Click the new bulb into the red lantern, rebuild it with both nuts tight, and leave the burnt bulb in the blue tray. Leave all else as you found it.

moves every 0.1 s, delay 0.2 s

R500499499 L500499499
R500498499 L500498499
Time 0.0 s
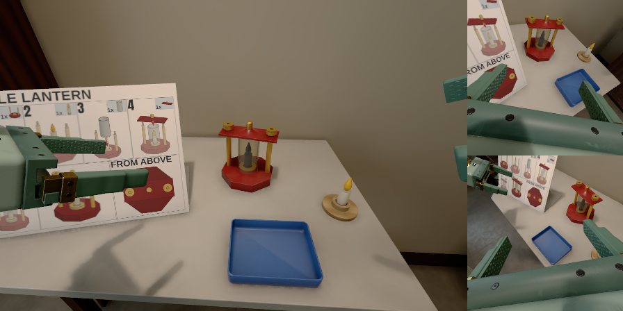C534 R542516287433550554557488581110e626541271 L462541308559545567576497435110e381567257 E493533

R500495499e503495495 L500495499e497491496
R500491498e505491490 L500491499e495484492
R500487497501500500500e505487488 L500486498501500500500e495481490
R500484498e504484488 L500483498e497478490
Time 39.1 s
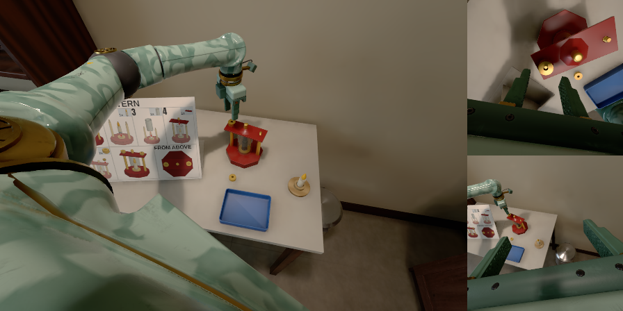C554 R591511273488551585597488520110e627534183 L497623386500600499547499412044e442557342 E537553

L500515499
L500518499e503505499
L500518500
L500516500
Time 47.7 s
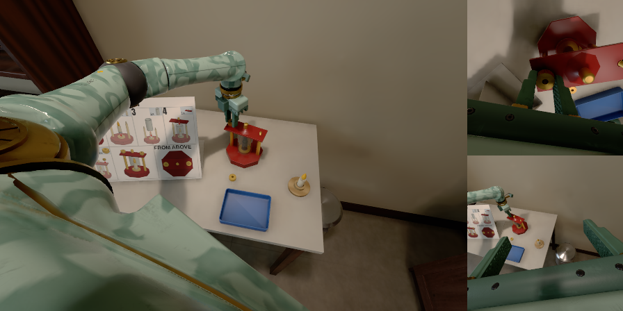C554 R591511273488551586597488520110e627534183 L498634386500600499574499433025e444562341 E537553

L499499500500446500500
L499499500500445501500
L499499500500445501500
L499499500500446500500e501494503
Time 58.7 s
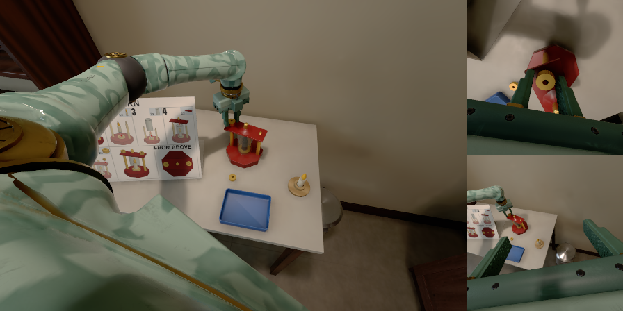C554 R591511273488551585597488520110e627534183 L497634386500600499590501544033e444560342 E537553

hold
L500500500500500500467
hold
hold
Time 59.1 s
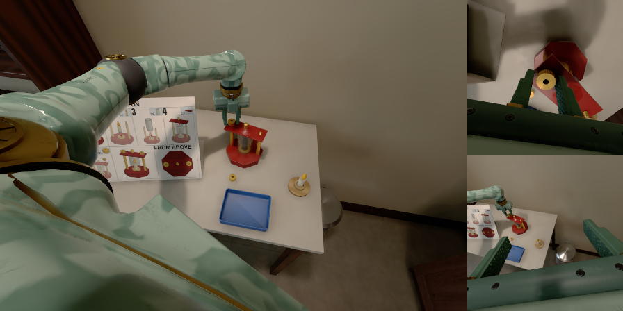C554 R591511273488551585597488520110e627534183 L497633386500600499599501517033e444560342 E537553

hold
L499500500500496500500e499496501
L499500500500476500500
L499500500500456500500
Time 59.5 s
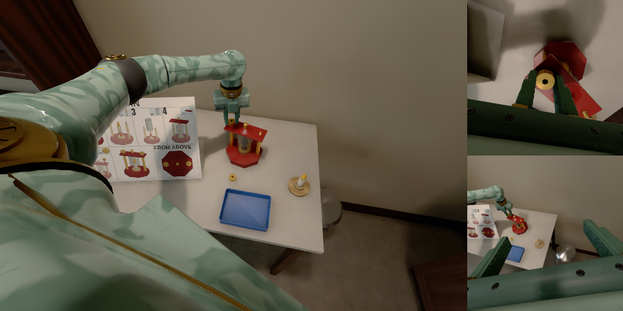C554 R591511273488551585597488520110e627534183 L498633386500600499598500517026e444560342 E537553

L499500500501447500500
L499500500501446500500
L499500500500446500500
L499500500500445500500e501494502
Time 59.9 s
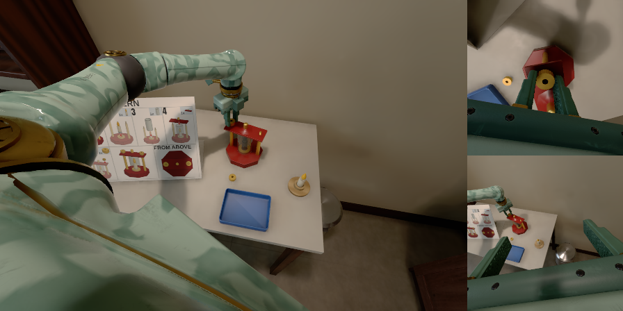C554 R591511273488551585597488520110e627534183 L497633386500600499567501574026e444559342 E537553

L499500500500445500500
L499500500500445500500
L499500500500446500500
L499500500500445500500
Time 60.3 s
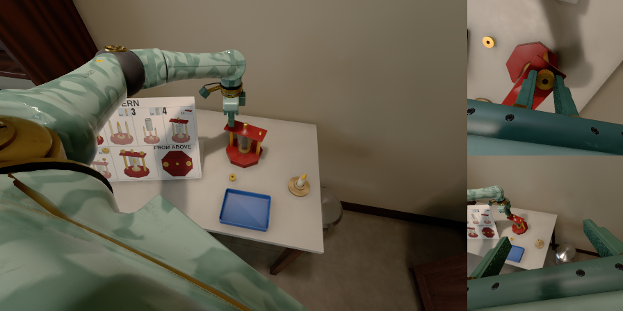C554 R591511273488551585597488520110e627534183 L498633386500600499490501600026e444557343 E537553

L499499500500446500500
L499499500500446500500
L499499500500445500500e502493502
L499499500500445500500
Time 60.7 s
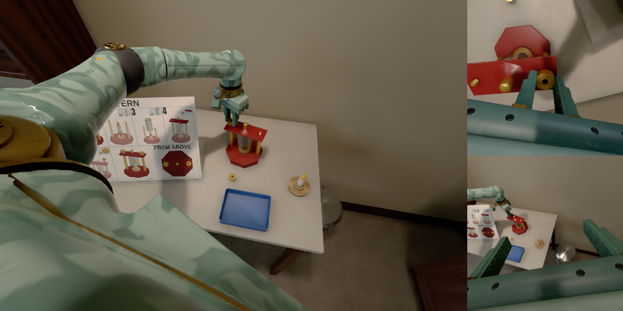C554 R591511273488551585597488520110e627534183 L497633386500600499420501560026e444556343 E537553

L499499500500446501500
L499499500500446501500
L500499500500445500500
L500499500501446500500
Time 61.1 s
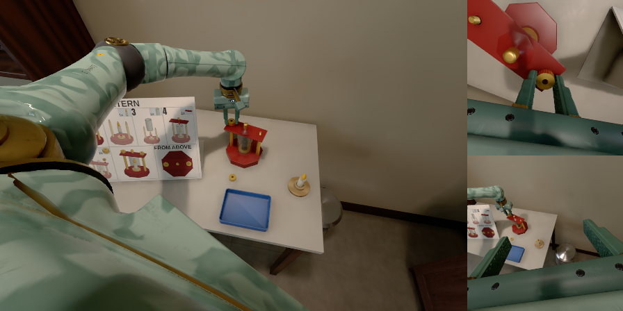C554 R591511273488551585597488520110e627534183 L497633386500600499402499480026e445554344 E537553

L500499500501446500500e502493502
L500499500500449500500
L500498500500469500500
L500496500500490500500
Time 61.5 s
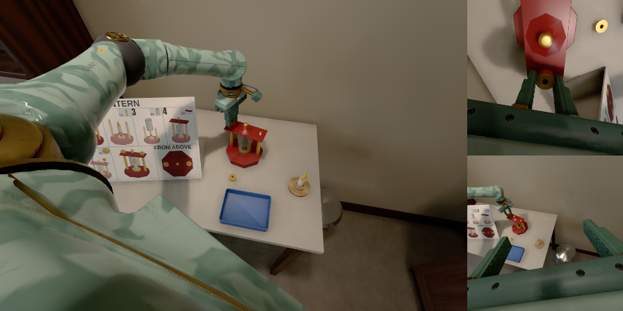C554 R591511273488551586597488520110e627534183 L497633386500600499448499414026e445552344 E537553

hold
hold
hold
L501489498501503500500
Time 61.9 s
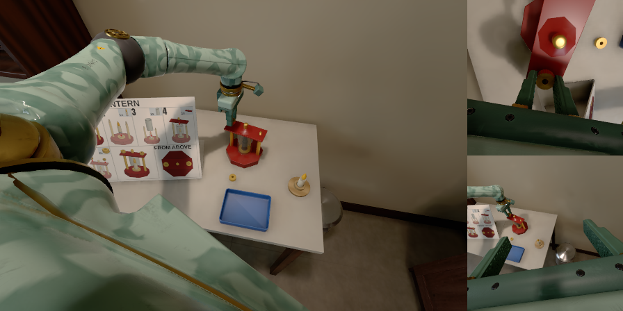C554 R591511273488551585597488520110e627534183 L497633386500600499464499407026e446550345 E537553

L503479496501510500500
L507477491500527500500
L512480486499544500500
L514483484499551500500
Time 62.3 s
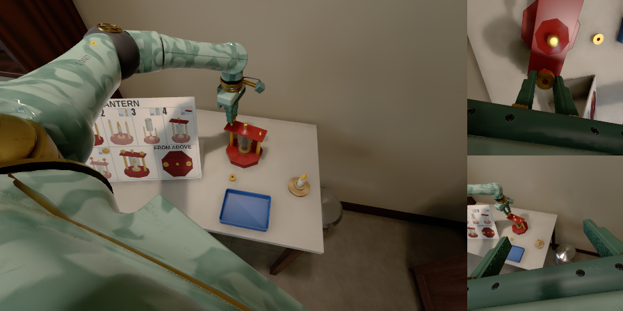C554 R591511273488551585597488520110e627534183 L499627385500600500453500412026e444548345 E537553

L515487482499552500500
L517489480500552500500
L519490478500552500500
L522492475500551500500e509499501
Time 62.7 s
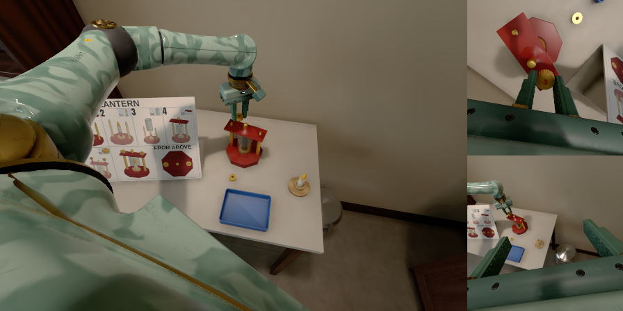C554 R591511273488551585597488520110e627534183 L505620377500600499405500470026e443547345 E537553

L524494472500552500500
L527496469500552501500
L529499466499552501500
L530505465499552500500
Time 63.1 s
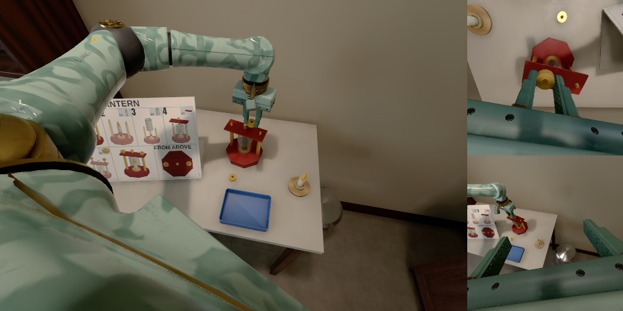C554 R591511273488551585597488520110e627534183 L515617366500600500412500548026e447547345 E537553

L529515466500551500500
L525528472500545499500
L519541479500537499500
L511549487500527500500
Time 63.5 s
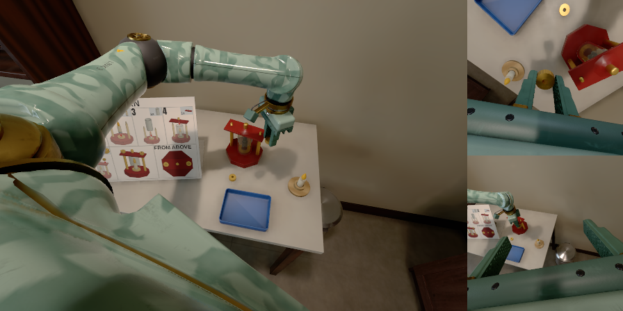C554 R591511273488551585597488520110e627534183 L528622351500600499472500596026e457552345 E537553

L505552493500519500500
L501552498500513499500
L500549500501509499500
L499545501501507499500
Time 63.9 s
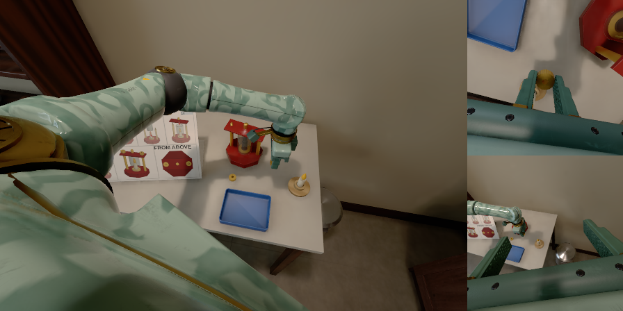C554 R591511273488551585597488520110e627534183 L533643346499600498511502599026e464565340 E537553

L499539501501506499500
L498532501501505499500
L498525501501503500500
L499519501
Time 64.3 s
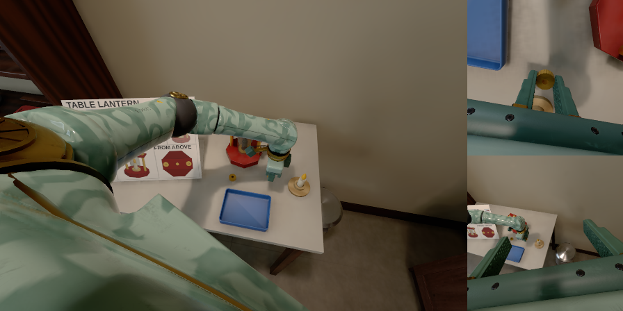C554 R591511273488551585597488520110e627534183 L533662346500600499522501598026e469576334 E537553

L499514501500501500518
L499507500
hold
hold
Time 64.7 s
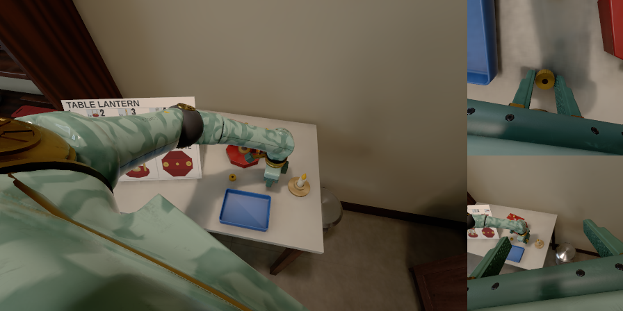C554 R591511273488551585597488520110e627534183 L532670346500600499525501597043e472580330 E537553

hold
hold
L500489500
L499478501502503499500e491487512
L497470506507515498500
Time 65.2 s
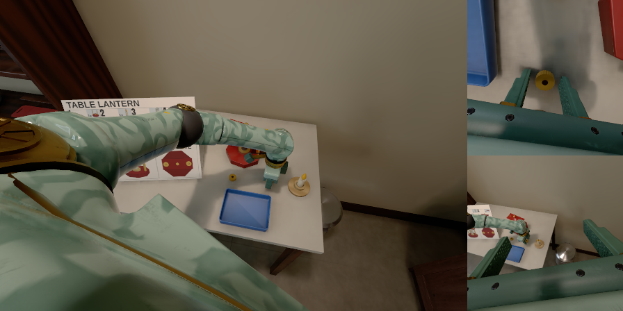C554 R591511273488551585597488520110e627534183 L532670346500600499525501597044e472580330 E537553

L494467511512529497500
L492466514515536498500
L491466515518539499496
L490467515520540502500
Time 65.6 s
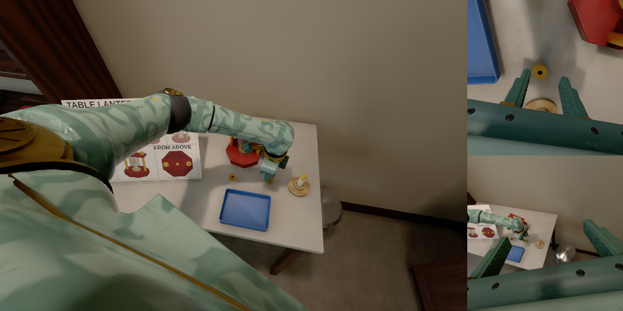C554 R591511273488551586597488520110e627534183 L531658349504600509546490588044e464573336 E537553

L490467516521539505500
L489467518522538507500
L487467520523537509500
L483466523523535511500
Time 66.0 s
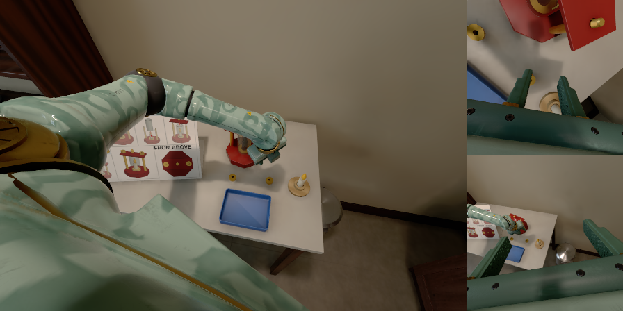C554 R591511273488550586597488520110e627534183 L527643356514594532587473541040e452565341 E537553

L479466526524532512500
L475469529521527512500
L473474530517520511500
L477483525511512507500
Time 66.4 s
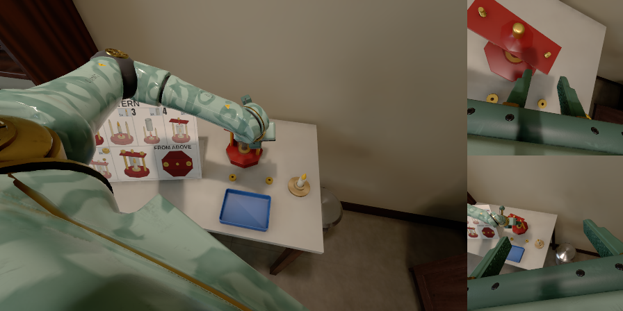C554 R591511273488550586597488520110e627534183 L520629365524581553597483482040e440557342 E537553

L482490519505506503500
L490495510502502501500
hold
L500500500
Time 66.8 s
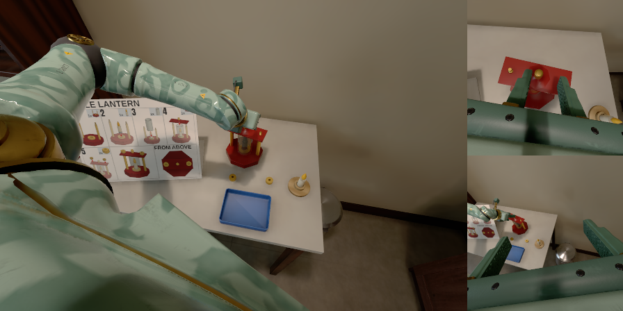C554 R591511273488551586597488520110e627534183 L510620376528574561591499459040e428551341 E537553

hold
hold
hold
L501507502
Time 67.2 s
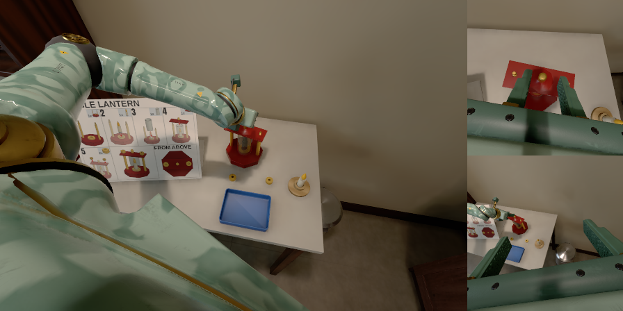C554 R591511273488551585597488520110e627534183 L509620377528574562591500459040e428551341 E537553

L502515505e508503502
L503519507
L503520507
L502519506
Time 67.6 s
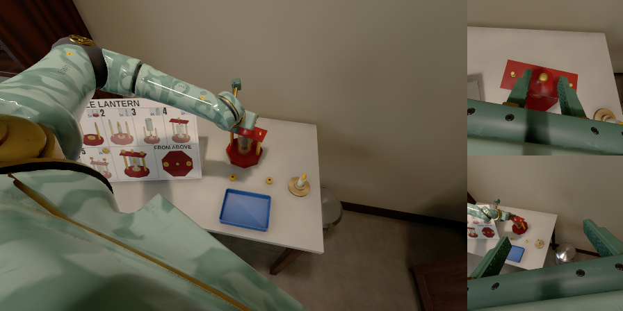C554 R591511273488551585597488520110e627534183 L510624379528574562591500459040e429551341 E537553

L502515505
L501509502
hold
hold
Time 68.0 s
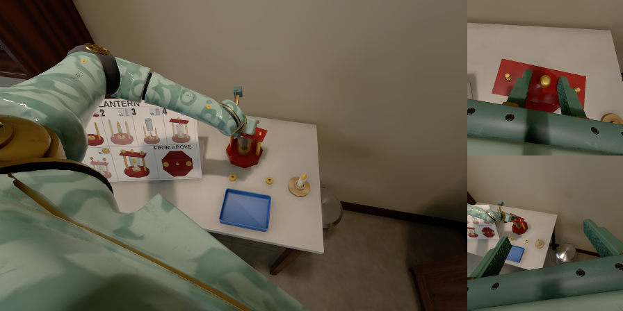C554 R591511273488551585597488520110e627534183 L511632381527574562591500459040e433555341 E537553

L500499500500500500460
hold
hold
hold
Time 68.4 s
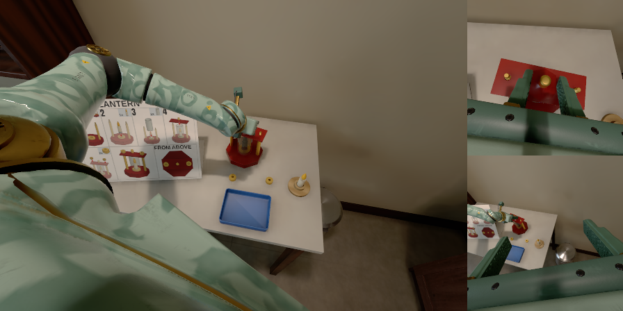C554 R591511273488551586597488520110e627534183 L511632381528574562591500459022e434556341 E537553

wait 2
L499492500
L499483500
L499479498500499500500
L497481492500498500500
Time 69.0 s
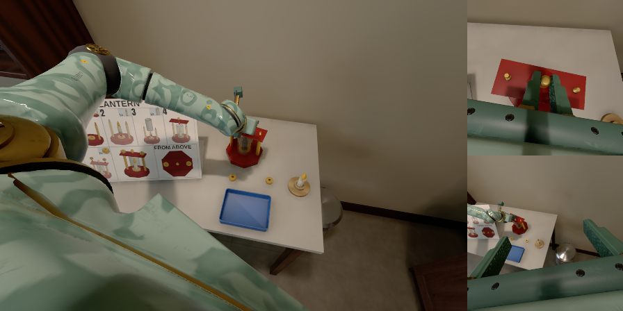C554 R591511273488551585597488520110e627534183 L511631381528574562591500459015e433555341 E537553

L492485480500494500500
L486492468500490500500
L480499459500487500500
L477504454500485500500
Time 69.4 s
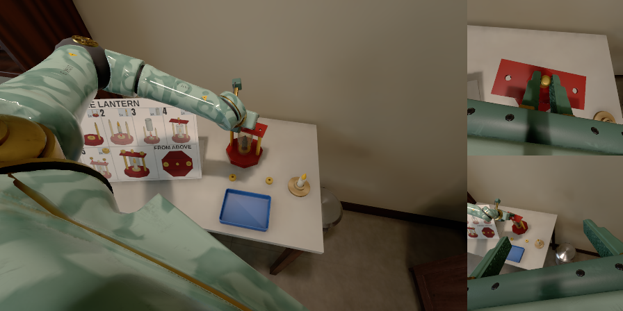C554 R591511273488551585597488520110e627534183 L509623377525574562593500463015e430552341 E537553

L474511455500483500500e504515497
L471519458500483500500e505519496
L468526463500483500500e503524493
L466532468500483500500e502526491
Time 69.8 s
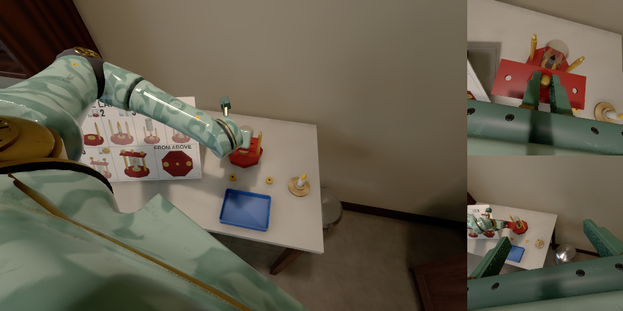C554 R591511273488551585597488520110e627534183 L499625358511574566599500484015e429557340 E537553

L466536475500484500500
L465540479500484501500
L467540482500485501500
L469538484500486500500
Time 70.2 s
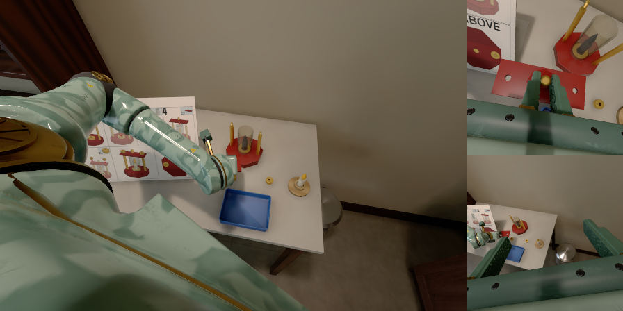C554 R591511273488551585597488520110e627534183 L485638344494574567600500510015e429567336 E537553

L472534486499488500500
L475529487499490500500
L480524490500492500500
L486520493500494500500e503508496
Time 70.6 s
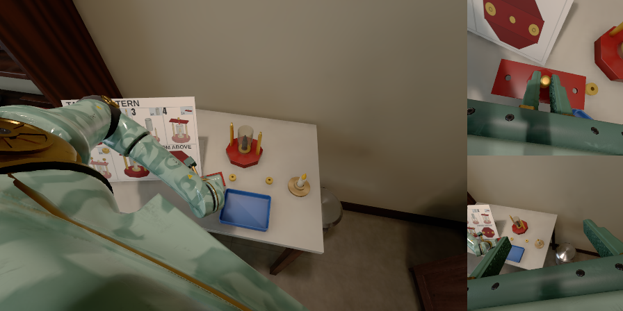C554 R591511273488551585597488520110e627534183 L471655337479574564595500531015e428576331 E537553

L493516496e506506498
L498512498500499500525
L500507499
L500502499
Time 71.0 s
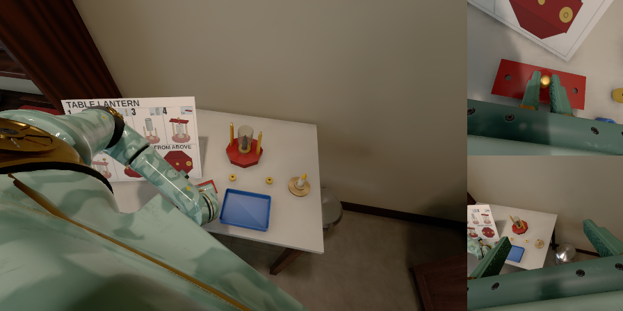C554 R591511273488551585597488520110e627534183 L464664334473574562592501539015e429580328 E537553

hold
hold
hold
L501490498
L503480497
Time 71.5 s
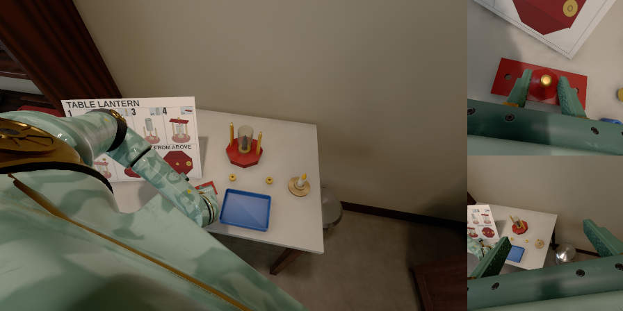C554 R591511273488551585597488520110e627534183 L464666334473574562592500540040e430581328 E537553

L509475504500504500500
L516473513500509500527
L524473523500513500500
L530474531500516500500
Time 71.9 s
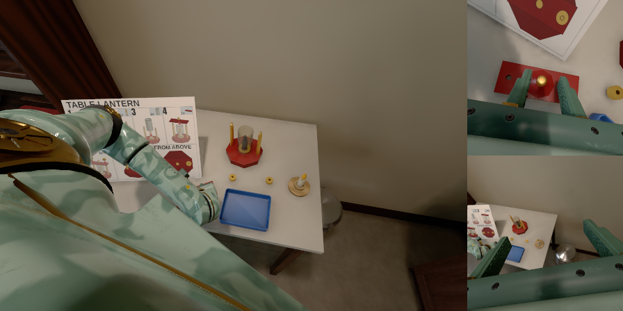C554 R591511273488551586597488520110e627534183 L466659334475574562593500537040e428578329 E537553

L532475534500518500500e504474515
L533476535500518500500
L534477535500518500500
L533478535500518500500
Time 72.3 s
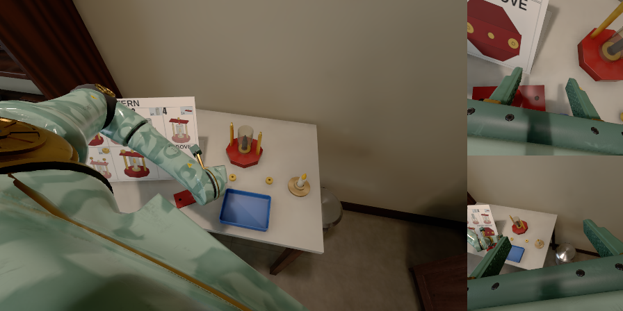C554 R591511273488551586597488520110e627534183 L479648347490574566599500515067e428569335 E537553

L533478535501518500500
L534478534501518499500
L533479533500518499500
L531480532500517500500
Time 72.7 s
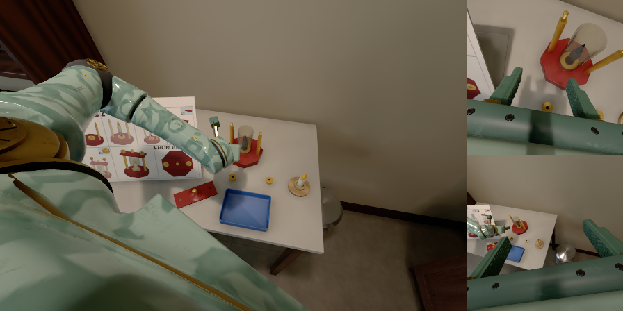C554 R591511273488551586597488520110e627534183 L494638362508574567599501487067e429560339 E537553

L525484525500513500500
L518488517500510500500
L509494509e503491503
L502498503e500496501
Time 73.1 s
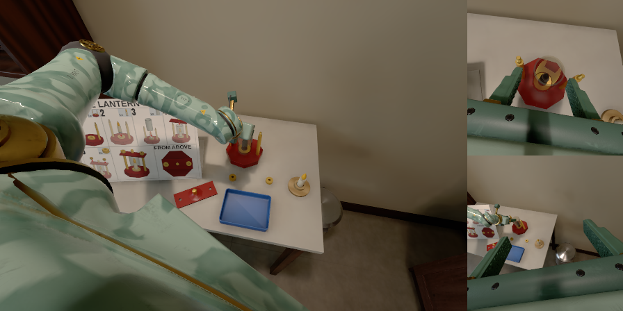C554 R591511273488551586597488520110e627534183 L507630376524574563593500464067e432553341 E537553

L500499500500500499500e499499500
hold
hold
hold
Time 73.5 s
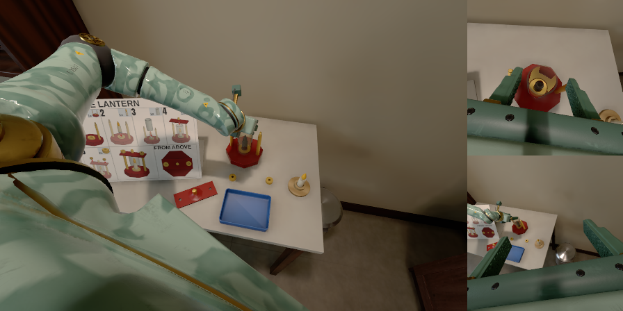C554 R591511273488551585597488520110e627534183 L509629378528574562591500459067e432551342 E537553

hold
L499501500
hold
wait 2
L501509501
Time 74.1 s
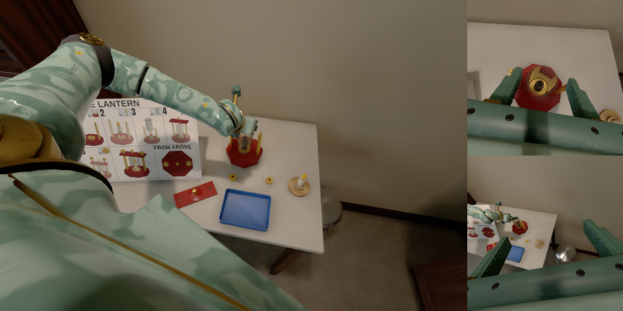C554 R591511273488551585597488520110e627534183 L509629378528574562591500459067e432551342 E537553

L502518503499500500500
L502522505
L502522505
L502521504
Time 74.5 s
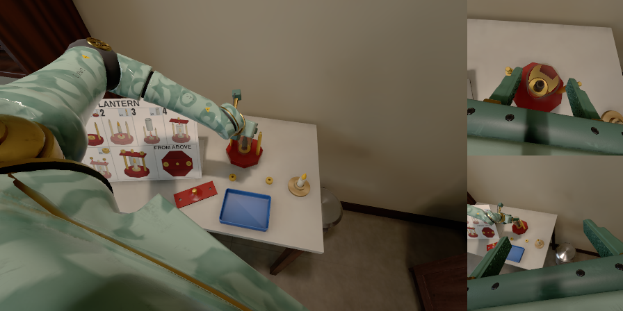C554 R591511273488551585597488520110e627534183 L510634380528574561591499460067e434553342 E537553

L502518504
L502511502
hold
hold
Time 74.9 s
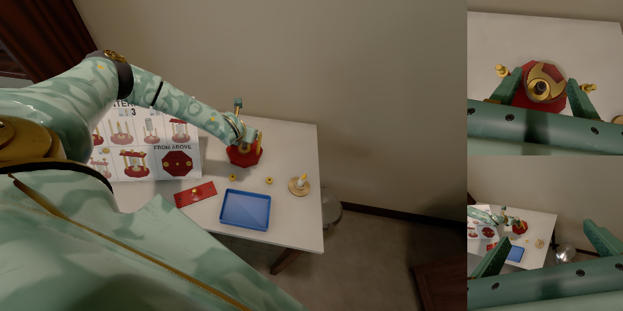C554 R591511273488551585597488520110e627534183 L511643382528574561591499460067e438558342 E537553

L499499500500500500486
hold
hold
hold
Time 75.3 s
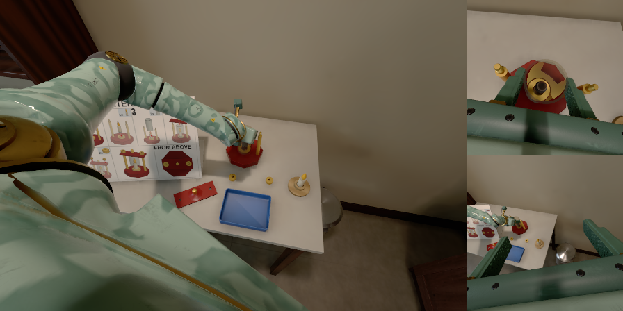C554 R591511273488551586597488520110e627534183 L511643382528574561591499460057e439558342 E537553

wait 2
L500488499
L500475499
L500463500
L500455501
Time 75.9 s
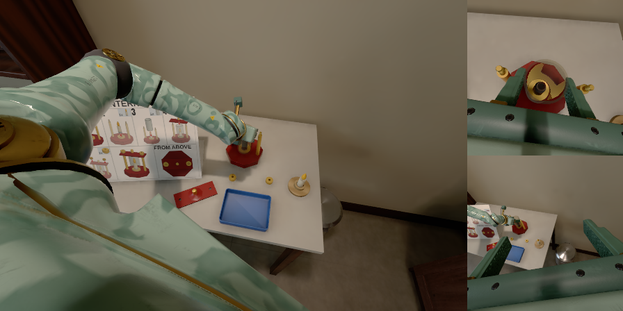C554 R591511273488551585597488520110e627534183 L511640381528574561591499460058e438557342 E537553

L500452502
L502453506
L508457515e500477503
L515463522
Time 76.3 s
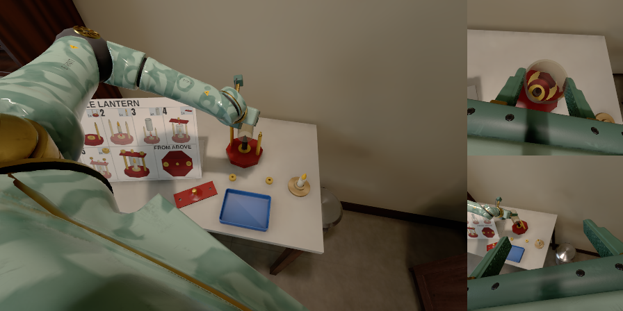C554 R591511273488551586597488520110e627534183 L511621382528574561591499459058e432548343 E537553

L525472518
L535481508501501500500
L542492495
L543503484
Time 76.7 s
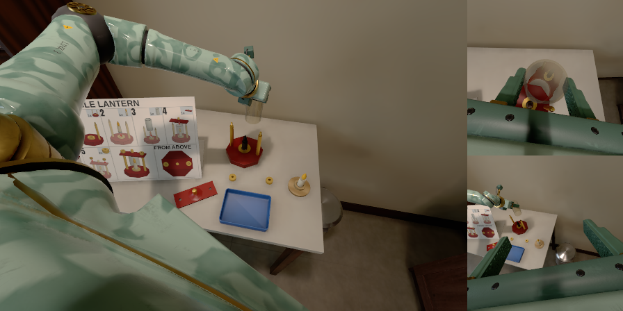C554 R591511273488551585597488520110e627534183 L519607390528574561591499459058e436541344 E537553

L537519479500501500500
L529532477
L521541477
L514545479500501499500
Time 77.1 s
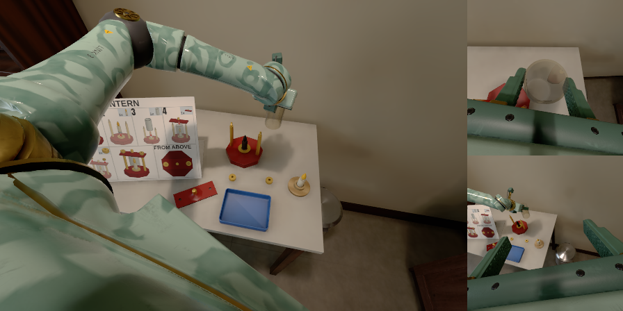C554 R591511273488551585597488520110e627534183 L537612383528574561591500458058e452543346 E537553

L509545481e517525493
L506543482500501500500e516524492
L504540484e513524491
L503535486e511523490
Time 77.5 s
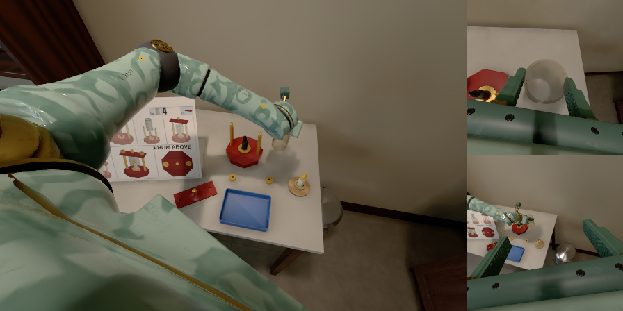C554 R591511273488551585597488520110e627534183 L543631375529574560590499457058e463554343 E537553

L502528489e509517492
L501521492
L501517495500501500500
L500513499500501500522
